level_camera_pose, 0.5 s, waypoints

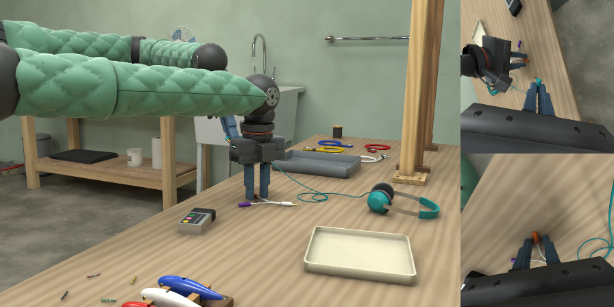R 57 283 939, 0 100 0, 88 0 48, 24. L 5 180 1068, 27 83 -48, -38 55 74, 6. Camera 296, 0 20 98, 100 0 0
R514571485500600500588500548024 L501545517527583452462555574006

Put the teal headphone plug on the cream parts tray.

R512561482500600500587500548027 L501545517527583452462555574000
